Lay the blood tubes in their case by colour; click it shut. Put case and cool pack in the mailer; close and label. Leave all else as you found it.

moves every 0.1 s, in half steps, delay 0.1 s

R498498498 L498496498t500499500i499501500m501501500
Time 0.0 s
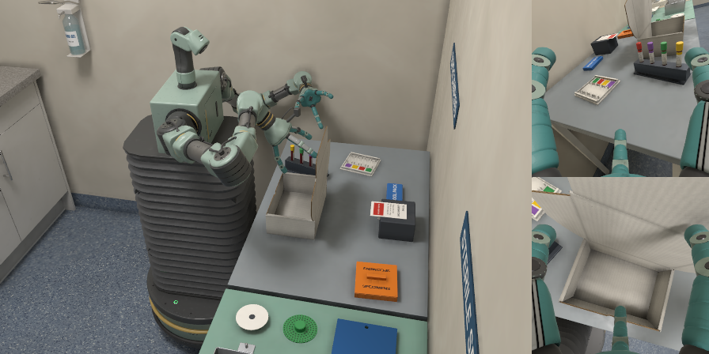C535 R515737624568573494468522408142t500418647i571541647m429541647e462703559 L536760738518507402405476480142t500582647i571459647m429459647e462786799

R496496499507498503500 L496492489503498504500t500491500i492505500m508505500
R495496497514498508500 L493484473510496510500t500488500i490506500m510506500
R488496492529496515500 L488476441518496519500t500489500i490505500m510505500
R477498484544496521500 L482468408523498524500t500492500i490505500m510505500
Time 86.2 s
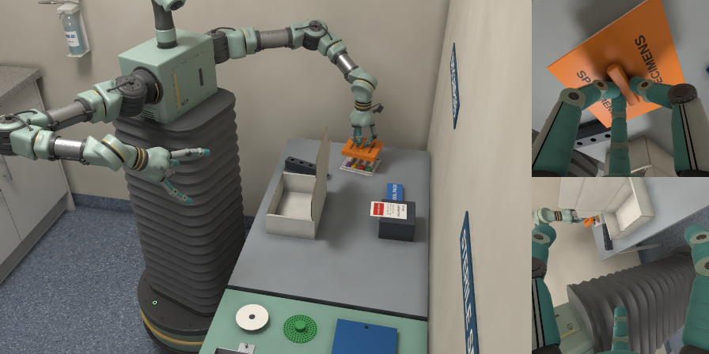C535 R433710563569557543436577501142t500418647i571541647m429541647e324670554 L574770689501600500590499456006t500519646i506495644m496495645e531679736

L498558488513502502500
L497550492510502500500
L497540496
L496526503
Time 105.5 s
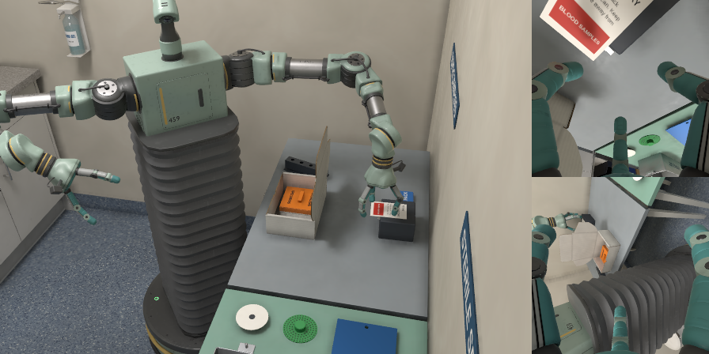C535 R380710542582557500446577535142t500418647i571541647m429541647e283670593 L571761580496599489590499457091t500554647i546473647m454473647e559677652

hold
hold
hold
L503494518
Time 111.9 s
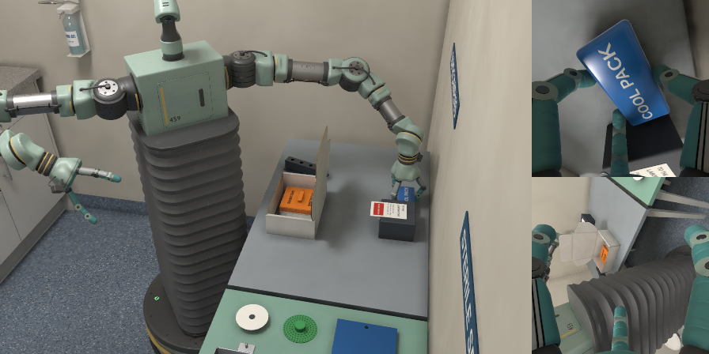C535 R380710542582558500446577535142t500418647i571541647m429541647e283670593 L602785625500600500598500479065t500547647i532481646m469480646e560689667

hold
hold
Lt500487498i495507498m505507498
Lt500489498i498507499m502507499
Lt500491498i500505499m500506499
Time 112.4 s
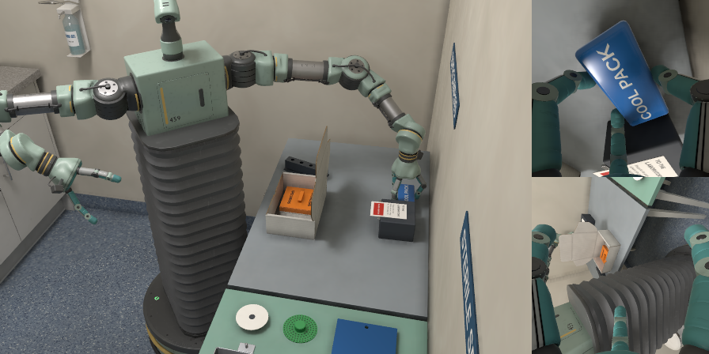C535 R380710542582558500446577535142t500418647i571541647m429541647e283670593 L602784625500600500598500479063t500546647i530479646m470479646e560688668

Lt500491499i501505500m499506500 B499499505
Lt500492499m499505500 B497498515
Lt500490498i499506499m501506499 B495496527
Lm502507499 B493494538
B491492548
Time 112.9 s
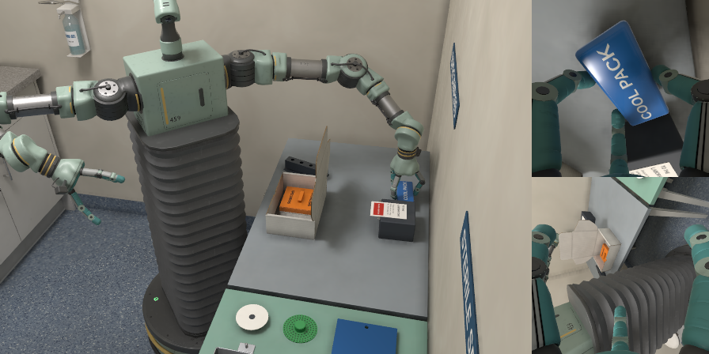C535 R384710542582558503445577533142t500418647i571541647m429541647e284670589 L602784632500600500599500483065t500546647i531479646m469479646e558687674

B489491557
Lt500489499i498507499m502507499 B488489565
B487488572
B486487578
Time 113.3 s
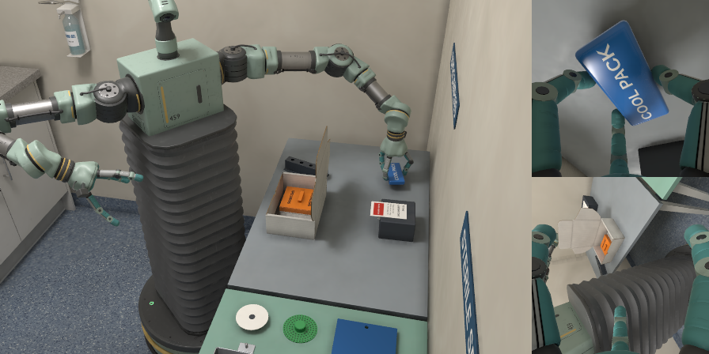C535 R395710541580558515441577524142t500418647i571541647m429541647e290670572 L598784664500600500600500498064t500546647i531479646m470479646e548687697

B485486582
B484486585
B484486586
Li499506499m501507499 B485486585
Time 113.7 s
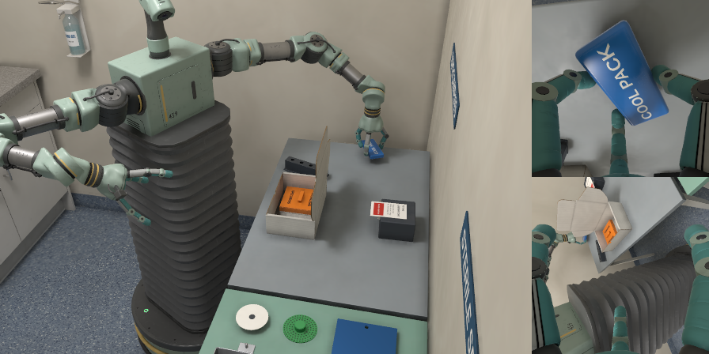C535 R414710542575558533437577510142t500418647i571541647m429541647e304670548 L583784707500600500598500521064t500546647i531479646m470479646e526688729

B485485582
B486486579
B486488574
B488489568
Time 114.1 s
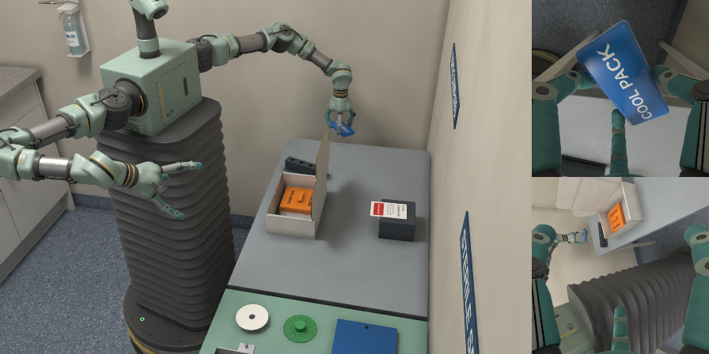C535 R431710547565558549436577495142t500418647i571541647m429541647e323670528 L557784747500600500590500543064t500546647i531479645m470479646e497688755

B489490559
Li500507500 B491492550
B492494540
B494495530
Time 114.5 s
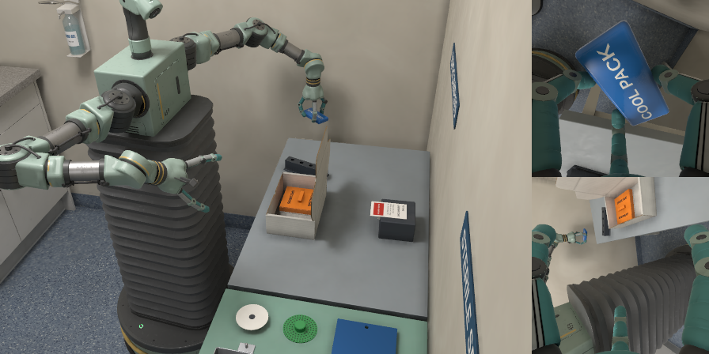C535 R443710554556558560438577484142t500418647i571541647m429541647e340670516 L533784773500600500582500558064t500546647i531479646m470479646e473688770

B497497519
hold
hold
hold
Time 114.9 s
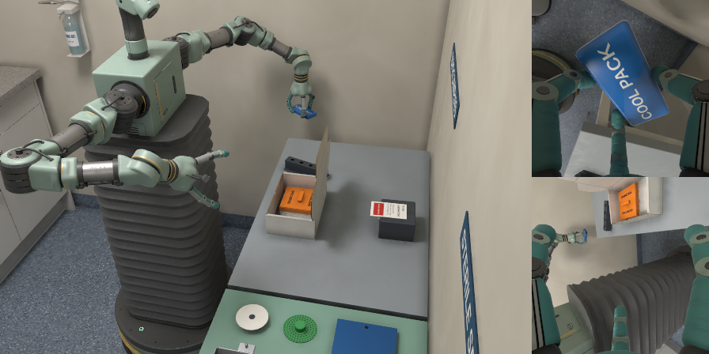C535 R447710556552557563439577480142t500418647i571541647m429541647e347670513 L523784781500600500578500563064t500546647i531479646m470479646e463688775

hold
hold
L496492499
L495478495496502499500i500506499m500507499
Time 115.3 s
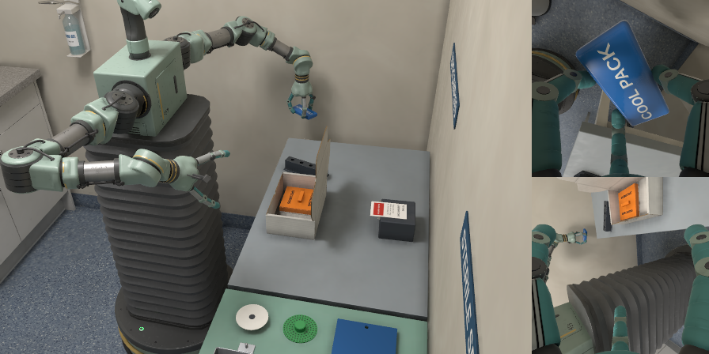C535 R447710556552558563439577480142t500418647i571541647m429541647e346670513 L524784780500600500578500563064t500546647i531479646m470479646e464688774

L494460487490504500500
L487442460482504499500
L477432427478502500500
L468438388476500500500
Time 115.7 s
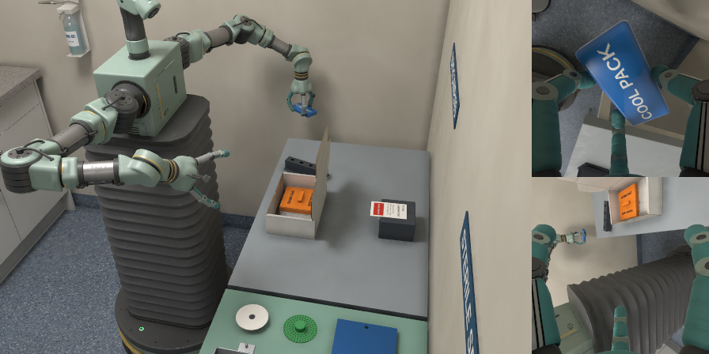C535 R447710556552558563439577480142t500418647i571541647m429541647e346670513 L523780779500600496579502562064t500546647i531479646m470479646e462686776

L464448362476496502500t500488498i499507499m501508499
L465462344478494504500
L468472337483492505500
L471478335487490506500
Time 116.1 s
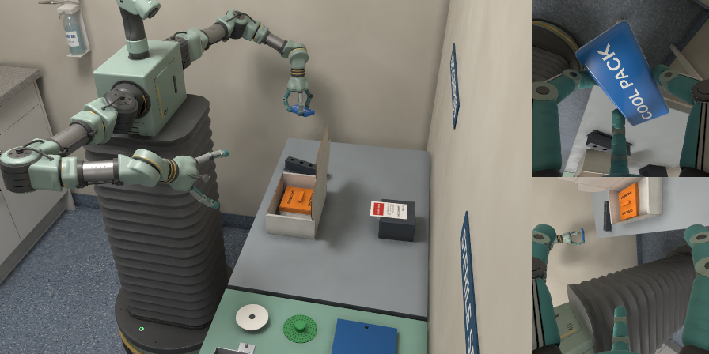C535 R447710556552558563439577480142t500418647i571541647m429541647e346670513 L519772760500599484578510562064t500546647i531479646m470479646e456682780

L473480332489488506500e531492480
L473482332489486506500e544492470
L475480332491486506500
L475480334493486505500
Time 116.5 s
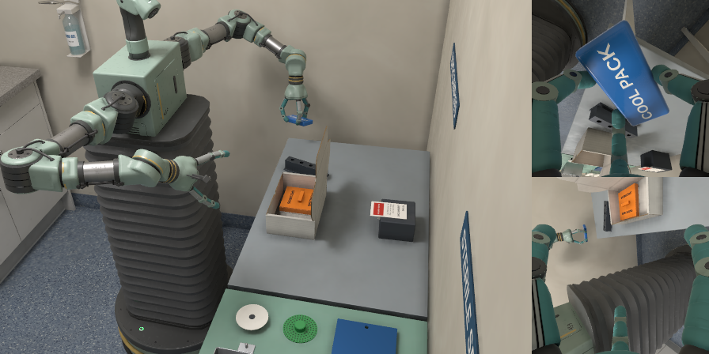C535 R447710556552558563439577480142t500418647i571541647m429541647e347670513 L515769734498597478574516565064t500546647i531479646m470479646e460682778

L477480333493486507500
L479480333495486507500
L479478331495486507500e580496423
L481478331497484505500
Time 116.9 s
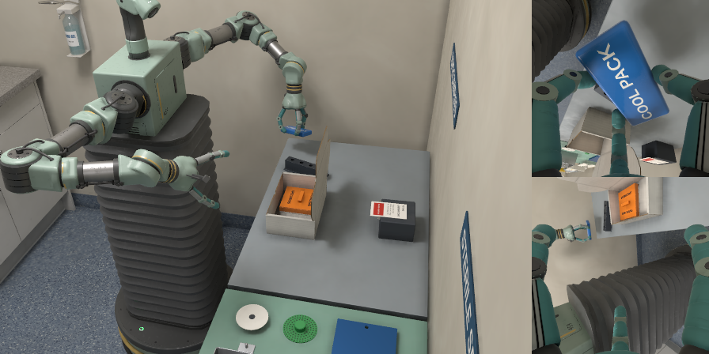C535 R447710556552557563439577480142t500418647i571541647m429541647e346670513 L512766708497597474568521570064t500546647i531479646m470479646e469681770

L481476331497484505500i500508499m500508499
L481478333499484506500
L481478333499484506500
L481480333501484506500e577500369
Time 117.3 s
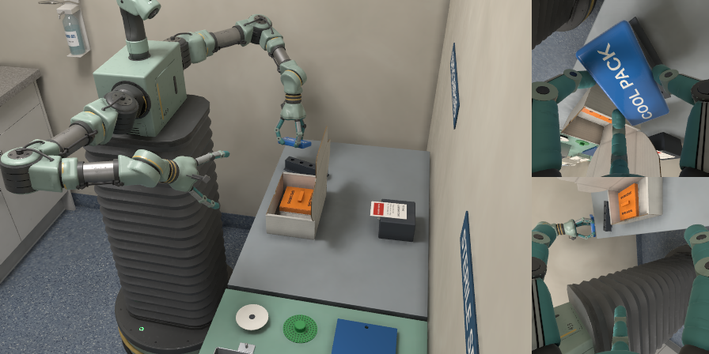C535 R447710556552558563439577480142t500418647i571541647m429541647e346670513 L510763682496596473562524575064t500547647i531480646m469480646e482681757

L481478333501482504500e569498360
L481480333501482504500t500487498i499508499m501508499e562500353
L481480333501482506500e553500349
L481484333503482506500
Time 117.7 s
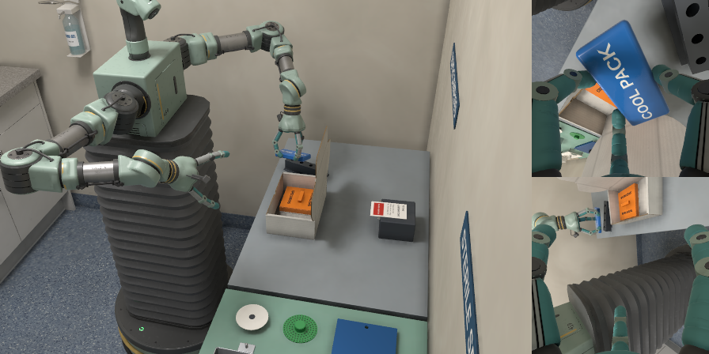C535 R447710556552557563439577480142t500418647i571541647m429541647e346670513 L507761656496596473554525580064t500547647i531480646m469480646e493681737

L481486333505480505500
L481490331507478505500
L481494333507476505500
L480504341509474505500
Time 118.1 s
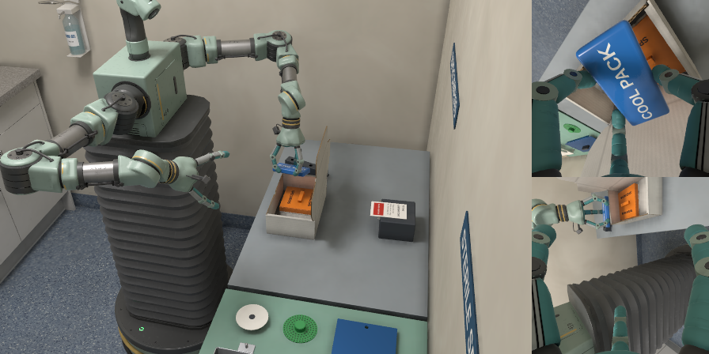C535 R447710556552557563439577480142t500418647i571541647m429541647e346671513 L505759630495597475545524586064t500547647i531480646m470480646e499681712

L483514357511472504500
L487522391511474504500
L491526426511476504500
L495520462
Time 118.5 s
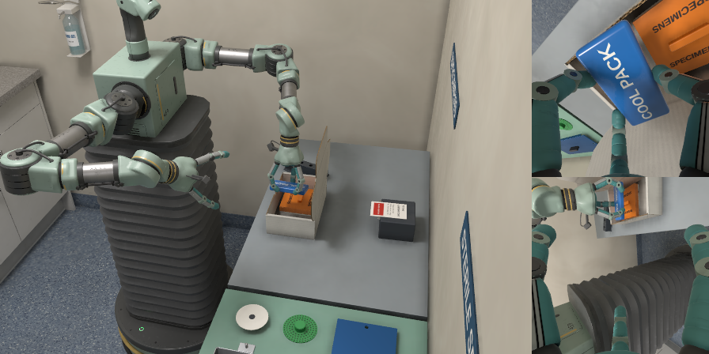C535 R447710556552557563439577480142t500418647i571541647m429541647e346670513 L503761607496598480532520593064t500547647i531480646m470480646e498684687

L497512484504490501500
hold
L498498502
hold
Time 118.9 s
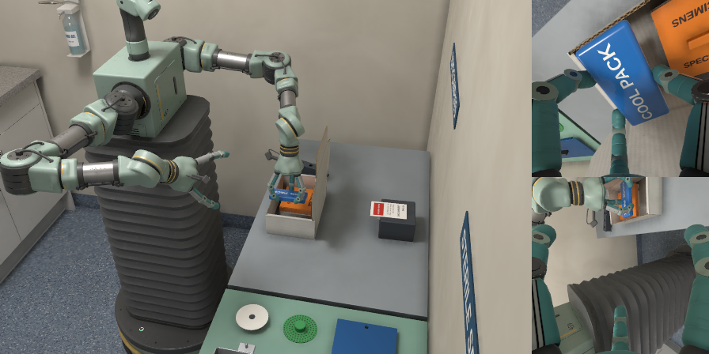C535 R447710556552557563439577480142t500418647i571541647m429541647e346670513 L503764602495598483525517595064t500547647i531480646m470480646e497686679

hold
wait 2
L499496506
hold
hold
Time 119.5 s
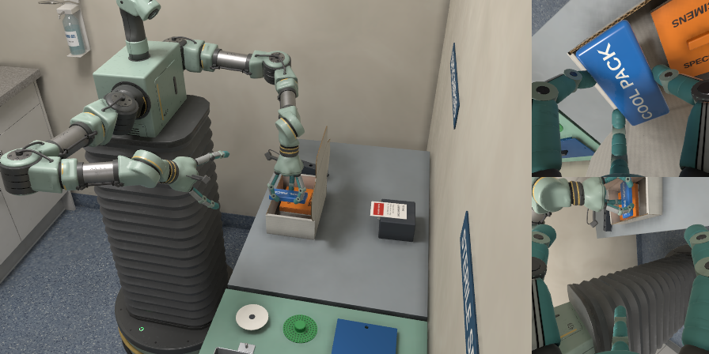C535 R447710556552557563439577480142t500418647i571541647m429541647e346670513 L503764602496598483525517595064t500547647i531480646m470480646e497686680

L499496504
hold
hold
L506516497
L510538490
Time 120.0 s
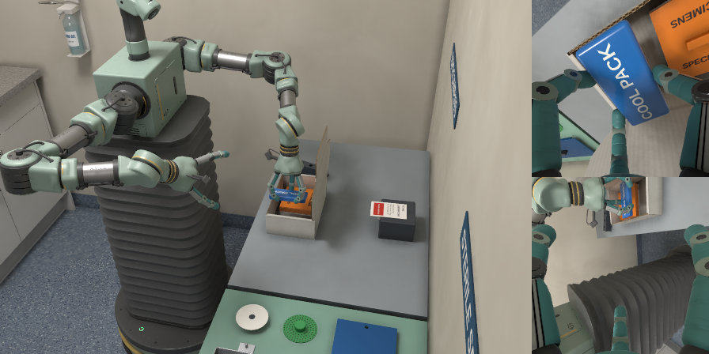C535 R447710556552557563439577480142t500418647i571541647m429541647e346670513 L503764602496598483525517595064t500547647i531480646m470480646e497686680

L516562485500502498500
L515578483
L512586486
L508588490
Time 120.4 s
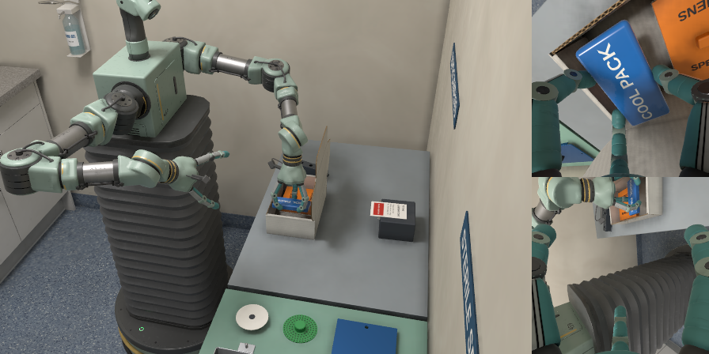C535 R447710556552557563439577480142t500418647i571541647m429541647e346670513 L505773600496599483525517595064t500547647i531480646m470480646e495691677

L503574495
L502558500
L500542500
L498532502
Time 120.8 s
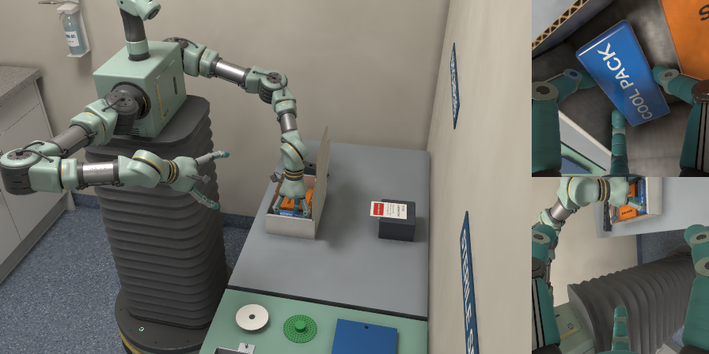C535 R447710556552557563439577480142t500418647i571541647m429541647e346670513 L506785599496599483526517595064t500547647i531480646m470480646e492700673

L498520502
hold
hold
hold
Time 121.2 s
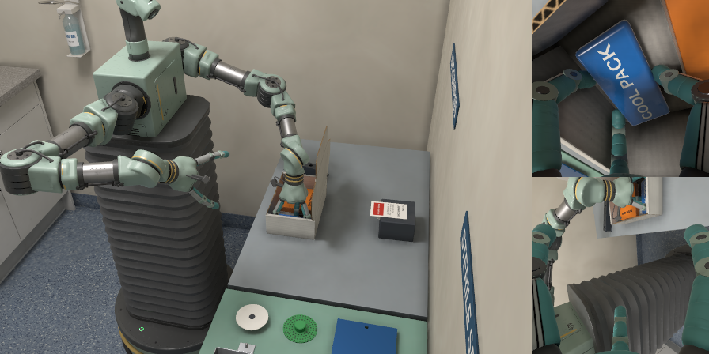C535 R447710556552557563439577480142t500418647i571541647m429541647e346670513 L506789599496599483526517595064t500547647i531480646m470480646e491703672

Lt500490499i497504499m503504499
Lt500497500i499501500m501501500
L498498502500500500500t500501500i501500500m499500500
Lt500502500i503500500m497500500
Lt500502500i503500500m497500500
Li502500500m498500500
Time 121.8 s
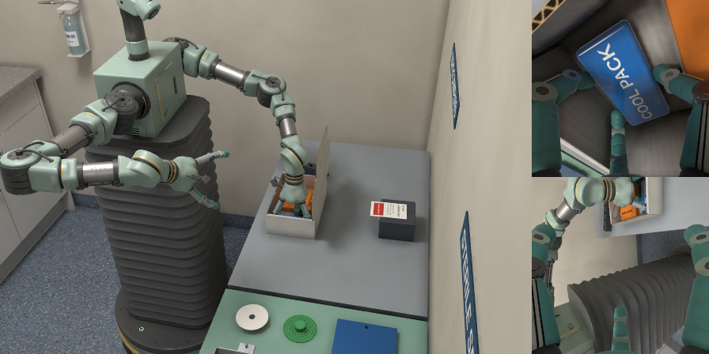C535 R447710556552557563439577480142t500418647i571541647m429541647e346670513 L506789599496599484526517595067t500548647i531478646m469478646e491703672

L499496504
L499482504
L497464505t500501500
L492442503
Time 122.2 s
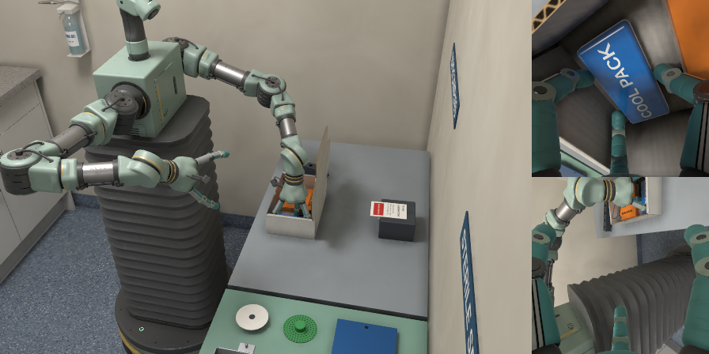C535 R447710556552557563439577480142t500418647i571541647m429541647e346671513 L506789599496599484526517595070t500550647i533478646m467478646e491703672

L485426505t500498499i505499500m495498500
L481426507t500496500i505499501m494499501
L481432507t500496500i505499501
L485454507
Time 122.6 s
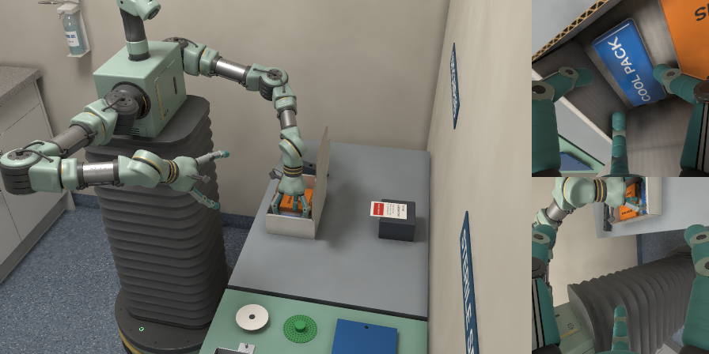C535 R447710556552557563439577480142t500418647i571541647m429541647e346670513 L505780599496599483526517595073t500548646i536478646m464477646e494697674

hold
hold
hold
L498496502
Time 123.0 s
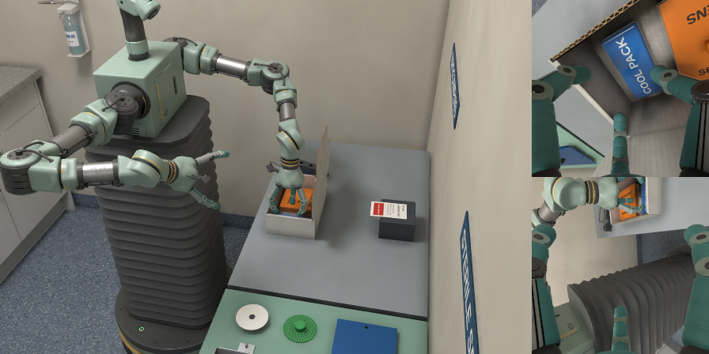C535 R447710556552557563439577480142t500418647i571541647m429541647e346670513 L503774600496599483526517595074t500546647i539477647m461477647e495693676

hold
R501498504502500500500t500504500i497498500m503498500 L499494504t500496500i496502500m504502500
R511502502508500499500t500512500i490494500m510494500 L499480518495506497500t500495500i496503500m504503500
R527510501518502497500i490494500m510494500 L503462538493514495500t500495500i496503500m504503500
R557524500524502498500t500510499i491495499m509495499 L509444576488520492500t500495500i496503500m504503500e527454595
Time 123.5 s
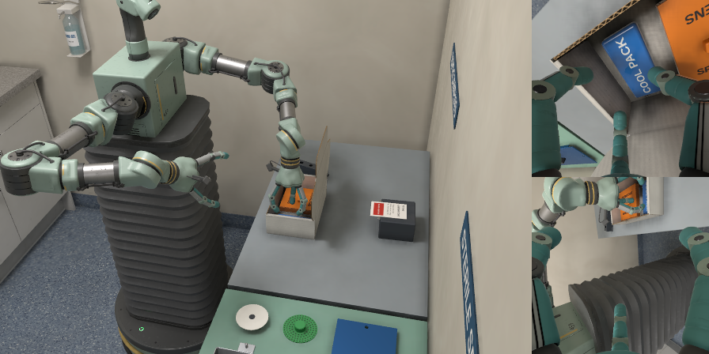C535 R448711556552556564439577482132t500426647i564537647m436537647e347671513 L503773600497598483527518595067t500542647i536479647m464479647e495693676

R587540501526502499500t500507500i491495500m509495500 L515432609486522492500t500498500i499501500m501501500
R614554502523500504500t500505500i490495500m510495500 L522426638486522492500t500495499i494503499m506503499
R631564504517498507500t500505500i490494500m510494500 L526424652487520494500t500497500i497501500m502501500
R637566507510498512500t500506500i490494500m510494500 L531420655487518496500t500494499i493504499m507504499
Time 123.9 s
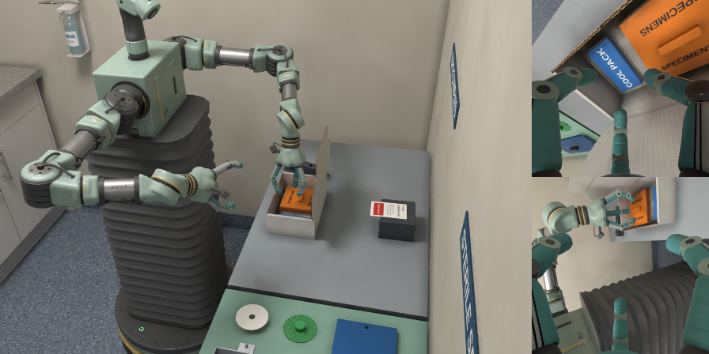C535 R464718556552547572439579493106t500436647i551530647m449530647e364680507 L507762619499597476539523589056t500536646i531482646m469482646e500683700

R641562508505496515500t500507500i490494500m510494500 L535418652486518498500t500500501i500501500m501500500
R644550513498496521500t500508500i490494500m510494500 L542412647486516500500t500501500i501500500m499500500
R649534519492494526500t500509500i490494500m510494500e688544516 L549408642486516500500
R653514526485494531500t500509500i490494500m510494500e700514530 L563400631486514502500
